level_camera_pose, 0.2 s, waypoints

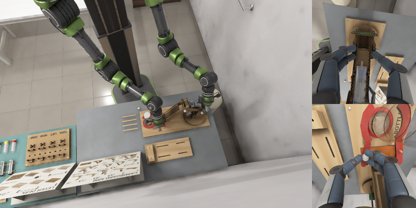R 2 1186 314, 3 100 1, -21 0 98, 4, tips 0 -11 145, 12 10 147, -12 12 145. L 292 1094 420, -1 100 0, 20 1 -98, 38, tips 0 28 145, 12 -27 147, -12 -27 147. Base. Camera 2096, -1 93 37, 100 1 0
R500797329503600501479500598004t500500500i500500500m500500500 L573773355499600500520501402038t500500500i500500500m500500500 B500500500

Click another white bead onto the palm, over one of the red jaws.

R501797329503600501479500598000t500508497i500492497m500494498 L573774355499600500520500402039i500499501m500500501
